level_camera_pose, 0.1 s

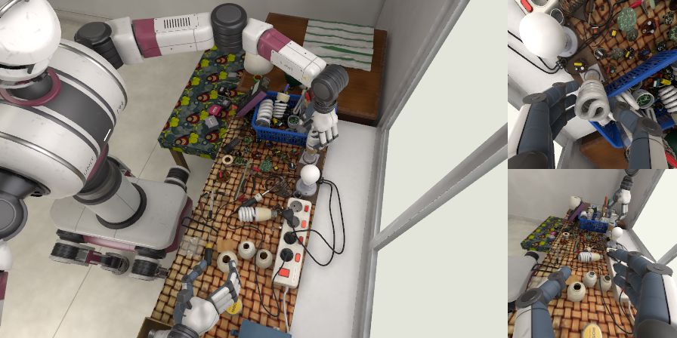R -105 735 135, 33 34 88, 93 -27 -24, 66, tips 0 -42 145, 23 41 147, 0 41 147, -23 41 147. L 176 794 555, 0 100 0, -60 0 80, 44, tips 0 32 145, 23 -28 147, 0 -31 147, -23 -28 147. Camera 947, -2 88 48, 100 2 0
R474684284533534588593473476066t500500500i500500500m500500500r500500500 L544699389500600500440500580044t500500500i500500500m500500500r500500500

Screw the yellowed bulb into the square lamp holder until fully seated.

L544699389500600500471500596029t500489497i500505499m500508498r500504499
